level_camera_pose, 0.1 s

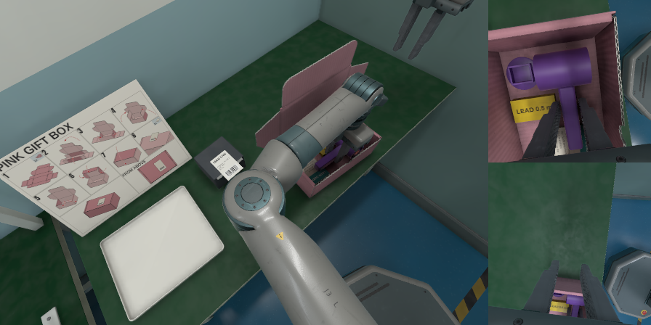R 379 440 556, 0 100 0, 56 0 -83, 35. L 207 656 373, 0 100 -1, 56 0 -83, 31. Base. Camera 1441, -10 87 48, 99 12 0
R595610389500600500556500417035 L552664343500600499556500417031 B500500500

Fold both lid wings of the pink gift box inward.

L552654343
